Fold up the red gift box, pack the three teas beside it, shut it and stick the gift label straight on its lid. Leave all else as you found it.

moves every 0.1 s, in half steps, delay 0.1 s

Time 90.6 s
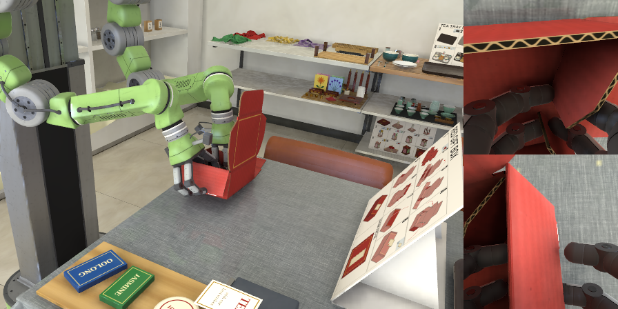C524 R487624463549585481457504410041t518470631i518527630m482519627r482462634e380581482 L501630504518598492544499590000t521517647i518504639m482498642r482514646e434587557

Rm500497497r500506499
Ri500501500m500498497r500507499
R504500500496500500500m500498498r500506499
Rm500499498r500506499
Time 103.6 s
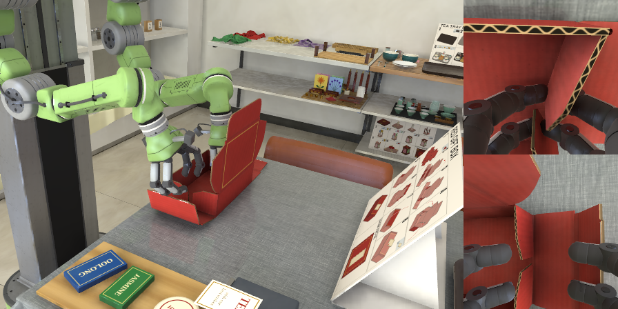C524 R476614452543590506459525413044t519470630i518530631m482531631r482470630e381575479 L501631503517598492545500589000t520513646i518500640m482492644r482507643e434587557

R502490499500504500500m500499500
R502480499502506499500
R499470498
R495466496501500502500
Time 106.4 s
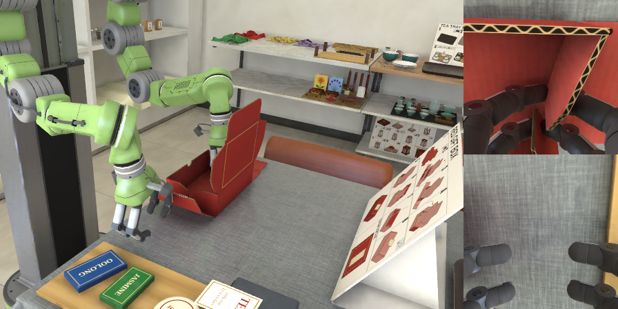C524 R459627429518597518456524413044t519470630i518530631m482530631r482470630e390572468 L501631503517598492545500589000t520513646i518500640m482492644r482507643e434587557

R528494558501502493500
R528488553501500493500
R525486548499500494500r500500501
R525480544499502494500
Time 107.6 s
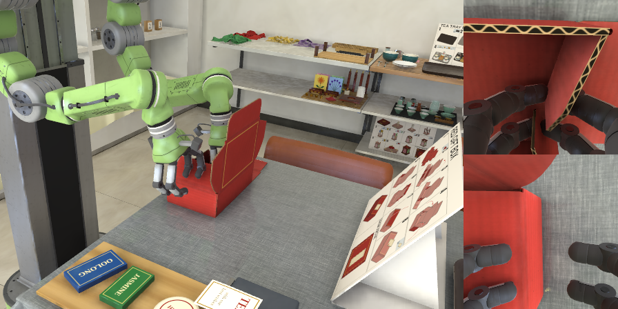C524 R476617457533594510457525413044t519470630i518530631m482530631r482472630e386576477 L501631503517598492545500589000t520513646i518500640m482492644r482507643e434587557

R525518527492504493500r500497502
R525518525489504492500r500496502
R524514519486502492500r500496502
R521514509479504491500
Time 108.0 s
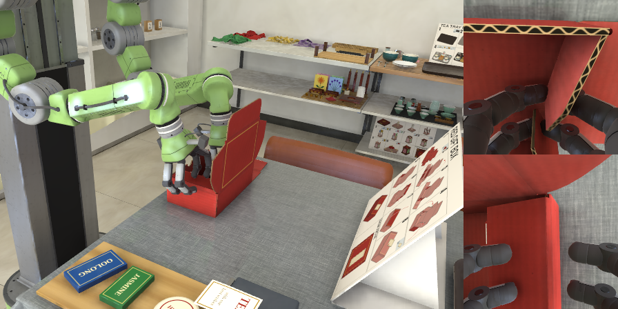C524 R481620462538592504456522413044t519470630i518530631m482530631r482471630e385578479 L501631503517598492545500589000t520513646i518500640m482492644r482507644e434587557

R517516502473504488500
R513516499472502486500
R511516499472502486500
R510514497474502487500r500500501
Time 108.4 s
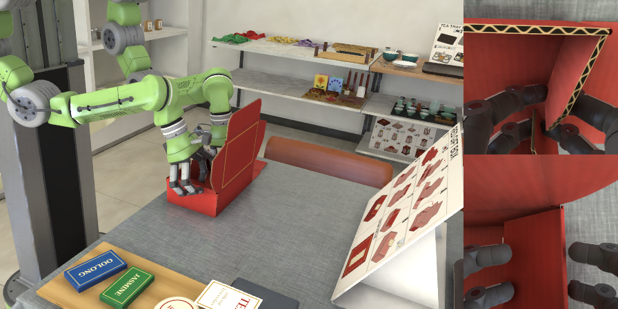C524 R485623463545588488455510411044t519470630i518530631m482530631r482468631e382580481 L501631503517598492545500589000t520513646i518500640m482492644r482507644e434587557

R511514499478500489500
R509508500487500493500r500501500
R504504500r500502500
Rm500499499
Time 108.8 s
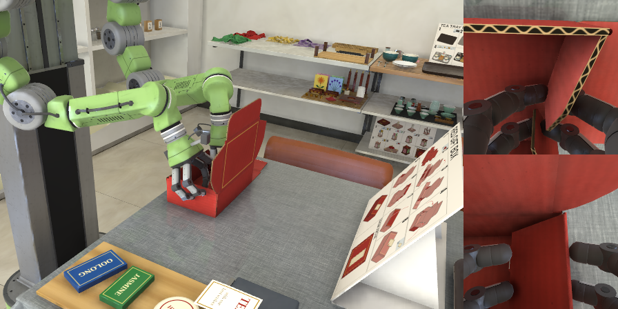C524 R487625462551582475455500411045t519470630i518530631m482530631r482468631e379582482 L501631503517598492545500589000t520513646i518500640m482492644r482507644e434587557

Rr500503500
hold
R503504498499500498500t500505500r500499500
R507514496496500493500t500506500m500500501
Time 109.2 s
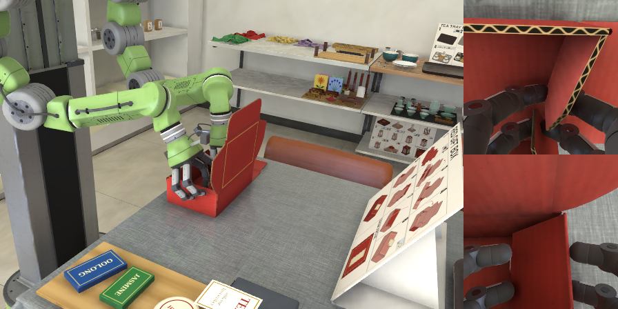C524 R487625462551582475455500411045t519470630i518530631m482530630r482469631e379582482 L501631503517598492545500589000t520513646i518500640m482492644r482507644e434587557

R509522492494500490500
R508522491493500488500t500503500
R508518489493500488500
R507516492494500490500m500500499
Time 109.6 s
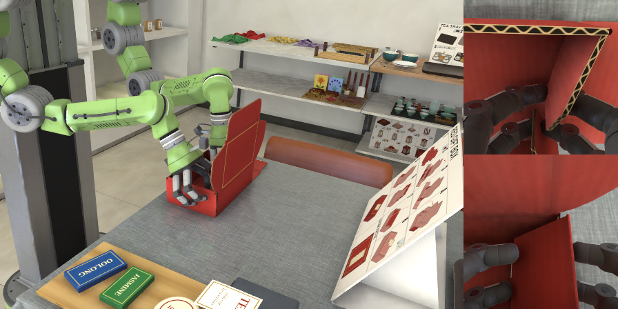C524 R488628460556578472455500411039t519476630i518530631m482530631r482467631e377584482 L501631503517598492545500589000t520513646i518500640m482492644r482507644e434587557

R507512492495500491500t500497500i500498500m500497499r500503500
R506510490498500492500t500500499i500494498m500493497r500507498
R505504488501500493500
R503500489504500495500t500503499i500494498m500494498r500507498
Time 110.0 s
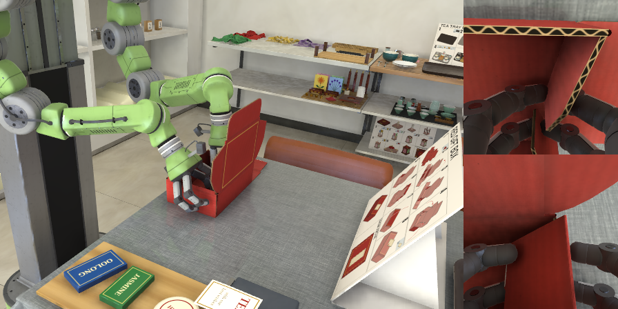C524 R489630459562573470455501411039t519474630i518528630m482528630r482467631e374586482 L501631503517598492545500589000t520513646i518499640m482492644r482507644e434587557

R502496487507502496500t500504499i500496499m500496499r500508498
R499494487509502495500t500505499i500496499
R499494487509500495500t500506498i500497499m500497499r500510497
R498494488509500495500
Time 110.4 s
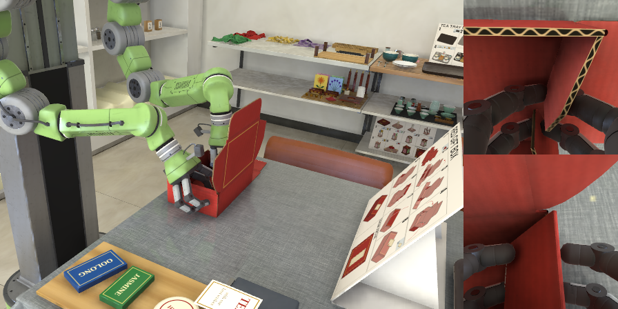C524 R489630458564572472455505411034t519473630i518523628m482522628r482468631e373586482 L501631503517598491545500589000t520512646i518499641m482492644r482507643e434587557

R498494488509502495500t500508497i500497499m500497499r500513495
R499492487509502495500
R500492488505500497500
R501492490496500500500t500511496i500496499m500493498r500515495
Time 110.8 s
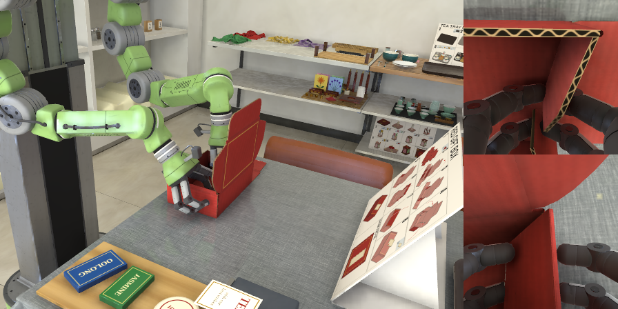C524 R489630457566572476455512411031t519473631i518520627m482521628r482469631e372586482 L501631502517598491545501589000t519511645i518498641m482492644r482506643e434587557

R501492493487500505500
R501492493483502507500t500511496i500495499m500492498r500516494
R503492494482502508500t499511495i500495498m500493497r500515493
R504494495482502508500
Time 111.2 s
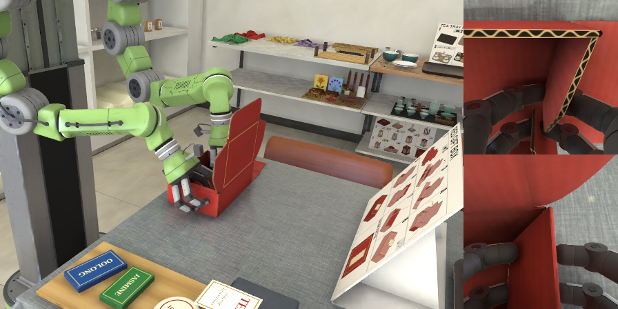C524 R489630457563572471455503411027t519475631i518518627m482519628r482472631e373586482 L500631502517598491545501589000t519511645i518498641m482492644r482506643e434587557

R503492496485500506500t500510495i500494498m500493497r500515493
R503494496
Ri500492497m500493497
R503494496501502497500t500509497m500493497r500514493
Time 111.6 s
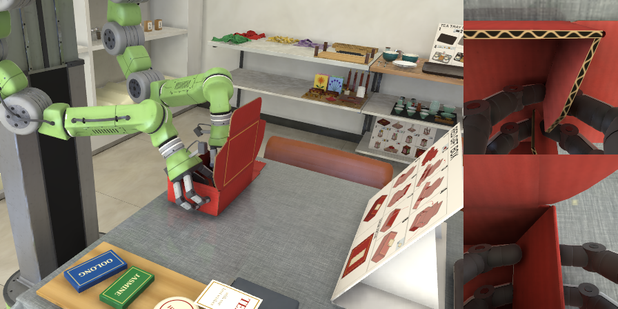C524 R489630457559572463456490411022t519478629i518517626m482516627r482476630e375586482 L500631502517598491545501589000t519511645i518498641m482492644r482506643e434587557

Ri500491496r500514492
Rt499514495i500486494m500488495r500519490
Rt499514495i500485494m500486495r500520490
R503496496506502494500t500514494i500484493m500486494r500521489
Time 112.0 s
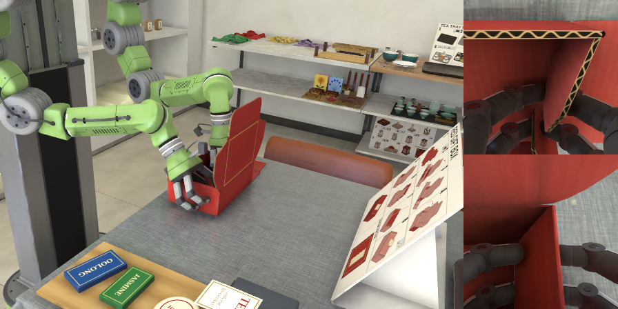C524 R489630456559572463456490411021t519480629i518516626m482515627r482477630e375586482 L500631502517598491545501589000t519511645i518498641m482492644r482506643e434587557

R503498496516500491500t500515493m500485493r500521488
R502498495523500487500i500483491r500522486
R502492495524502486500t500516492i500482491m500483491
R502486495525500484500t500516491i500482490m500482489r500523484
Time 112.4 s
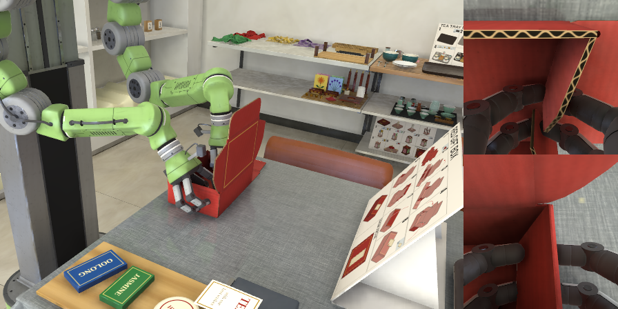C524 R489632457561573468455497411020t518480631i518516627m482516628r482478632e374586482 L501631502516598491545501589000t519511645i518498641m482492644r482506643e434587557

R501482493525498484500t500517490m500480489r500524483
R501480493m500479487r500525482
R502480495502496495500
R503482498490496499500t500516490i500482489m500477486r500526480
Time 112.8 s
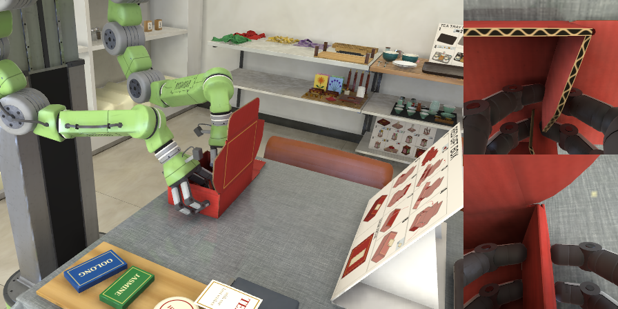C524 R489631457563573474454509412016t519482630i518514627m482518629r482478633e373586482 L501631502517598491545501589000t519510645i518497641m482491644r482506643e434587557

R503486498487496501500
R503492498485496502500t499516490i500481488m500477485r500526479
R504494500485496502500t499516489i500480487r500526478
R503496501488498500500
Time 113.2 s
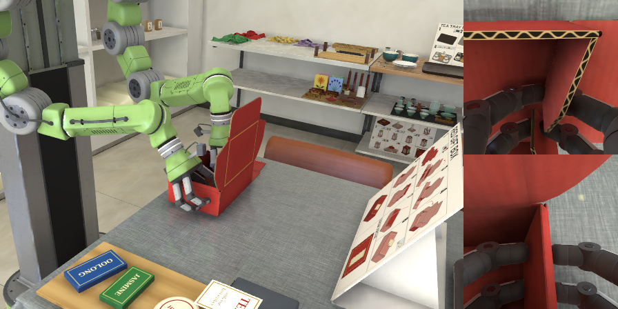C524 R489630456559573466454496411014t519484630i518514627m482515629r482479633e375585482 L501631502517598491545501589000t520510645i518498641m482492644r482506643e434587557

Rt500516489i500478485m500478484r500528478
hold
hold
hold
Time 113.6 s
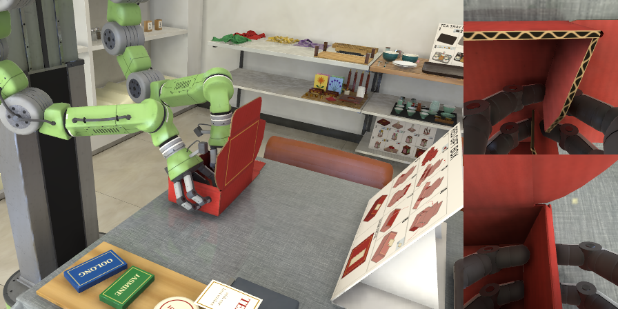C524 R489630456558572463454492411014t518484629i518515628m482515628r482479632e376585482 L501631502517598491545501589000t520511645i518498641m482492644r482506643e434587557

R501500497506498494500
R501502497515498489500
R501498497520500486500
R501490497521498484500
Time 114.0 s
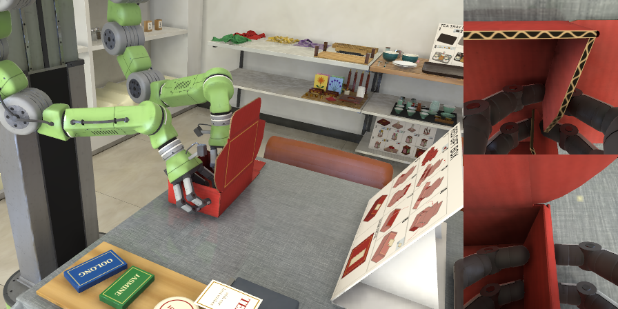C524 R489631456560573467454497411015t517484629i518514627m482515628r482480633e375586482 L501631502516598491545501589000t520510645i518498641m482491644r482506643e434587557

R500484496522498483500
R500482496521498484500
R503480498508498489500
R502490503490498499500t502513492i500484488m500478485r500512492
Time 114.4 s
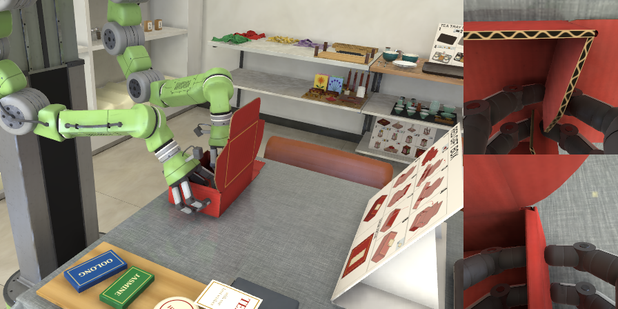C524 R489630456564573475454510412006t517487628i518509626m482514628r482490627e373586482 L501631503517598491545500589000t520511645i518498641m482491644r482506643e434587557

R503494505482498505500t502514491
R503498505482500508500r499512493
R503500505483502507500
R506502506482504505500
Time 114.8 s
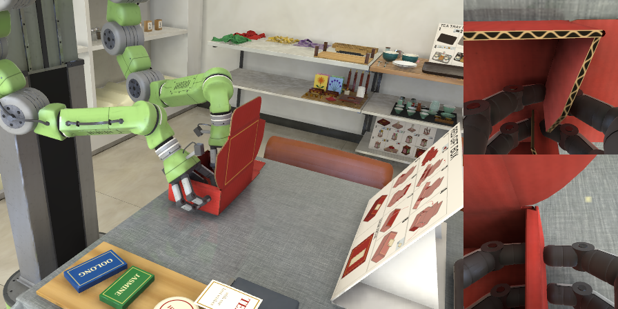C524 R489629456562573470456500410006t520487629i518509626m482511627r482489627e374586482 L501631503517598491545500589000t520511645i518498641m482492644r482506643e434587557

R506500506488504502500
Rt498513491i500483487m500483487
hold
hold
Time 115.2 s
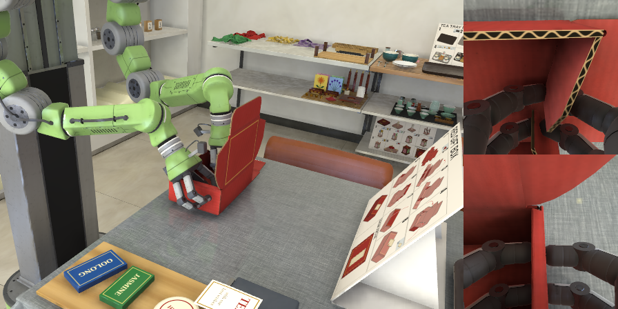C524 R489629456559573466457493410005t520488628i518510626m482509627r482488627e375585482 L501631503517598492545500589000t520511645i518498641m482492644r482506643e434587557

R505506504497504490500t500511492i500485488m500485487r500511495
R504512503500502484500t501507494i500489492m500489491r500505499
R502516503501502481500t501504495i500494494m500494494r499500501
R502514503498504480500t501502497i499496496m499497496r499497503
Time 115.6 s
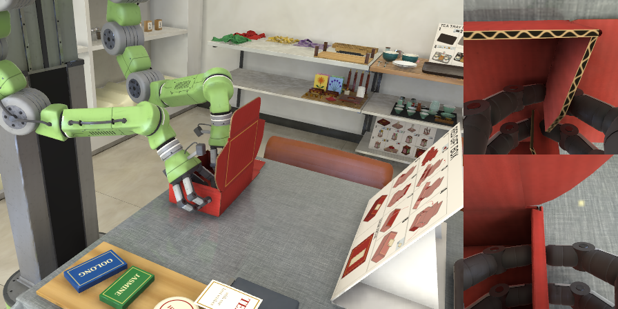C524 R489630456561572466456495410005t518489629i518509626m482509627r482488628e374586482 L501631503517598492545500589000t520511645i518498641m482491644r482506643e434587557

R500516504496504484500t500501498i499498497m499499497r500496502
R498522505495504487500t500500499i499499498m499499499r500495501
R497528504493504488500t500499500i500502501m500500501r500500497
R496530505491502489500t500498501i500502502m500500501r500501497
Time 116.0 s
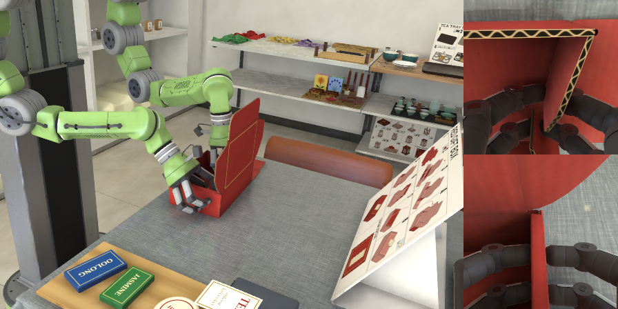C524 R490631456566568468456501410007t519488627i518511625m482512626r482485630e372587482 L501631503517598492545500589000t520511645i518498641m482491644r482506644e434587557

R495536503491502489500t500504500i500497501m500495500r500506497
R494538501t500504500i500496501r500504499
R494540501492506491500r500503500
Rm500495500
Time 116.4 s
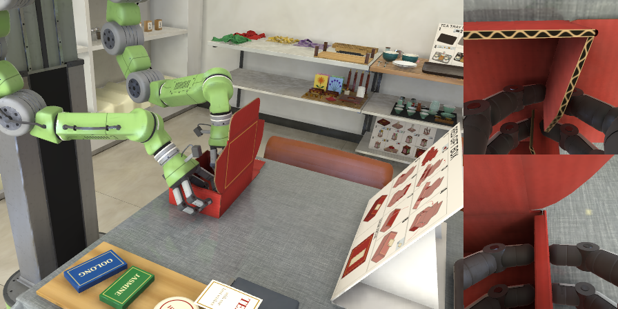C524 R490631456568566469457501410007t519490628i518512627m482513628r482488627e371587482 L501631503517598492545500589000t520511645i518498641m482491644r482506644e434587557

Rr500500501
R493538499t500501500i500497499m500495499
Rm500496499
Rt500501500i500499500m500498500
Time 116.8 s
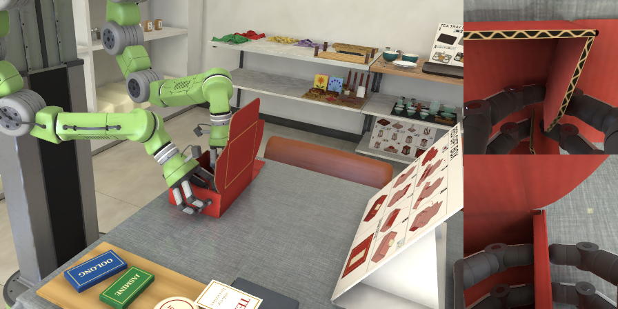C524 R490631456568566469456502410006t519490628i518512628m482514629r482489628e372587482 L501631503517598492545499589000t520511645i518498641m482492644r482506644e434587557

Rt500499500i500501500m500501500r500500499
R493536499t500498500i500501500r500499499
R493532499489504492500t500497500i500502500m500502500r500497500
R492514498490504499500t500497500i500502500m500502500r500496500
R488490500492504502500t500493500i500506500m500506500r500493501
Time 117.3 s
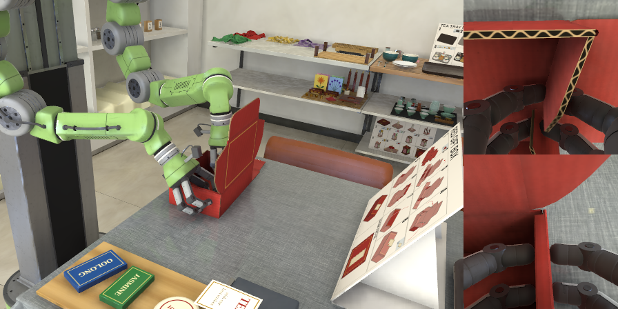C524 R490631456568567470457503410010t519488628i518514628m482516629r482488627e371587482 L501631503517598492545500589000t520511645i518498641m482491644r482506644e434587557

R481460506495506498500t500491502i500509502m500508501r500492502 L497526506
R472434516497506495500t500492502i500507502m500505502r500493503
R463420523506516499500e474474499 Le496506505
R462418531516532505500i500501501r500497502
